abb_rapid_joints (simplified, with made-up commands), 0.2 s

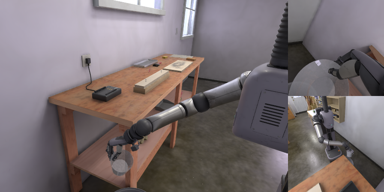R joints 53 12 97 75 19 42 -115, 542 140 774, 10 23 -97, 92 35 18, 0, tips 13 32 104, 18 42 105, 4 43 104, -11 39 102. Torso joints 788. Camera 82 586 1327, 52 -76 -38, -82 -57 3
MoveAbsJ [52.7,12.3,97.1,75.5,18.8,42.4,-115.2], v10, fine, tool0;
g_MoveTo 0.0;
Set_thumb [12.9,32.0,104.3];
Set_index [17.8,42.1,105.2];
Set_middle [3.8,43.1,104.2];
Set_ring [-10.8,38.7,102.2];
Set_torso [788.0];

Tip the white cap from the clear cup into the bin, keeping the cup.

MoveAbsJ [50.9,12.9,100.8,74.7,26.2,42.2,-112.8], v80, fine, tool0;
Set_thumb [14.5,44.2,100.2];
Set_index [16.6,32.0,100.8];
Set_middle [3.9,40.5,102.7];
Set_ring [-10.3,37.8,101.3];
